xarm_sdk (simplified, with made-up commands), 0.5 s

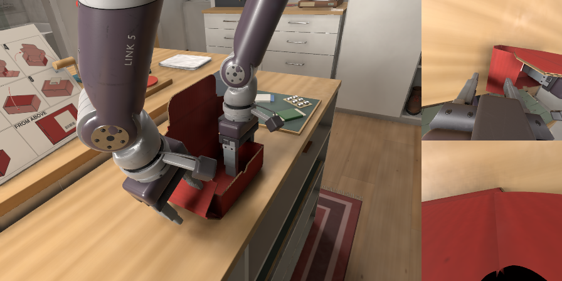R 446 -51 14, 0 3 -100, -3 -100 -3, 63. L 449 154 71, -2 -40 -92, -4 -91 40, 58. Base. Camera 205 411 407, 48 -70 -53, -85 -52 -7
right.set_servo_cartesian([445.6, -51.0, 13.7, -178.4, -0.2, -1.7])
right.set_gripper_position(573)
left.set_servo_cartesian([448.8, 153.5, 71.2, 156.2, 0.2, -2.6])
left.set_gripper_position(527)
base.move(0.0, 0.0, 0.0)

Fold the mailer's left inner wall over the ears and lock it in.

right.set_servo_cartesian([445.2, -52.4, 4.6, -179.9, -0.2, -2.0])
right.set_gripper_position(582)
left.set_servo_cartesian([450.6, 139.2, 57.9, 140.2, -0.2, -2.5])
left.set_gripper_position(410)
